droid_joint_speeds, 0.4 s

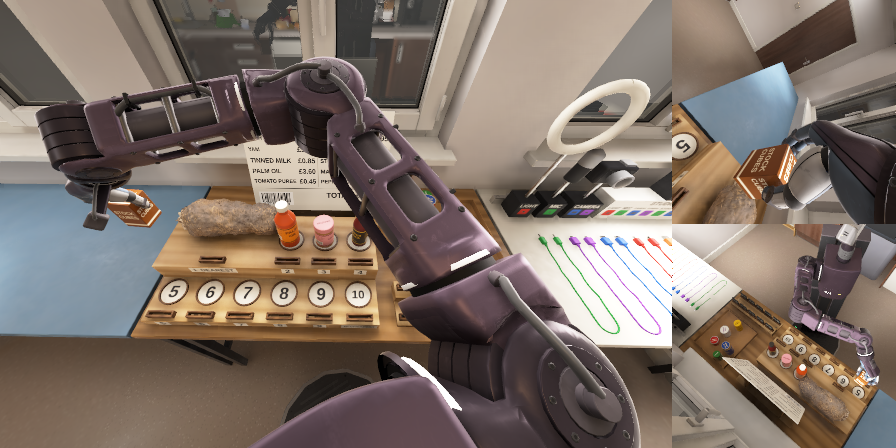R joints 107 4 -97 85 66 -56 28, 551 163 348, 39 -13 -91, 51 85 10, 41, tips 13 12 104, 20 66 105, 5 66 105, -9 36 47, -18 35 42. Torso joints 721. Base. Head -28 51. Camera 120 -37 637, 56 -30 -77, -47 -88 0

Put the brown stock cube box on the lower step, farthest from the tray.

[-0.46, -0.54, 0.14, -0.63, -0.37, 0.00, -0.14, 0.68, 0.000, 0.000, 0.000, 0.000, 0.000, 0.000, 0.000, 0.000, 0.000, 0.000, 0.000, 0.000, 0.000, 0.000, 0.000, 0.001, 0.000, 0.000, 0.000, 0.00, 0.00]
